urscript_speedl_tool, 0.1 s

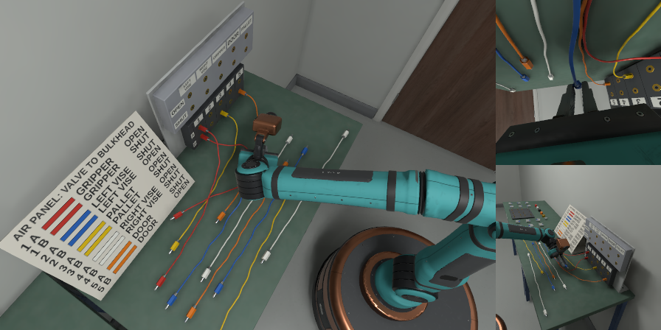R 57 822 522, 14 59 80, -99 1 17, 14. Camera 897, 2 87 49, 100 -2 0

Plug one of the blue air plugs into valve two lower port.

speedl(in_tool([-0.045, 0.065, 0.048, -0.91, 0.06, -0.65]), a=5)
rq_move(254)
